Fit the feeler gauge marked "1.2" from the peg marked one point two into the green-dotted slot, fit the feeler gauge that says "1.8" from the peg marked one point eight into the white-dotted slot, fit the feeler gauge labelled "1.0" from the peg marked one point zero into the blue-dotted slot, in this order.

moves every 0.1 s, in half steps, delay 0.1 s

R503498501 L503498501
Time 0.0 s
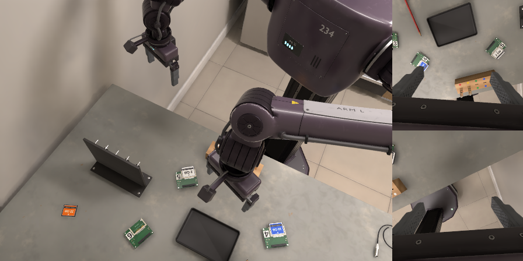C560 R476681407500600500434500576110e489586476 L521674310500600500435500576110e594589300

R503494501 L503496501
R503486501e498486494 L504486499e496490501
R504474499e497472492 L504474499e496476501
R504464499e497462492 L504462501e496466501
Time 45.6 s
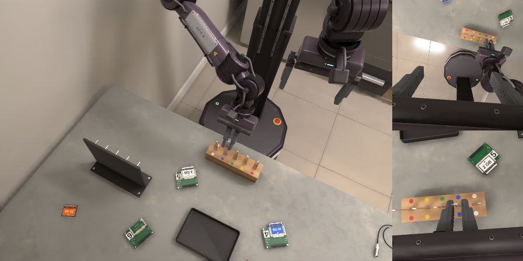C560 R528716359477587456412500547012e488646454 L564633351500600500406500533110e631547380

hold
R499498503
hold
R499500503
R499506503
R501512502
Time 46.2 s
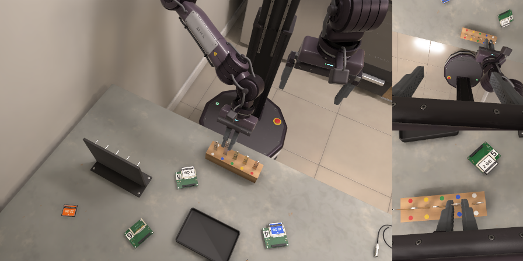C560 R528717359477587456412500547012e488646454 L564633351500600500406500533110e631547380

R501520502
R501526502
R499528503
R501524502
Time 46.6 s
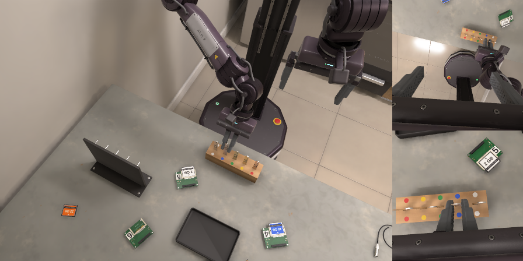C560 R528721359477587456412500547012e489646453 L564633351500600500406500533110e631547380

R501516502
R501510502
hold
hold
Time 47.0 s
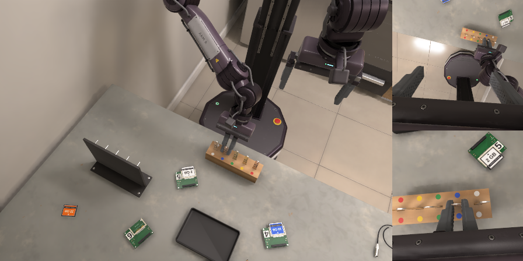C560 R528725359476586456412500547012e491646452 L564633351500600500406500533110e631547380

hold
hold
R499500503500500500510
hold
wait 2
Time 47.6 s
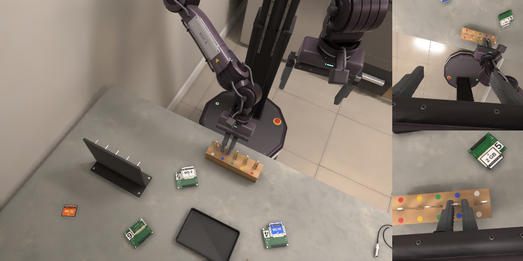C560 R528725359476586456412500547012e491646452 L564633351500600500406500533110e631547379

hold
hold
R501498504
R503492509
R508486516500500500508
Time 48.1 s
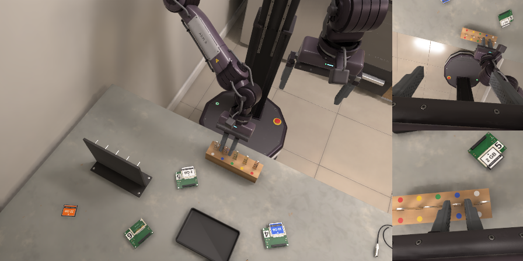C560 R528725360476586456412500547022e490646453 L564633351500600500406500533110e631547380

R514474527
R522460539
R526442550
R530432557
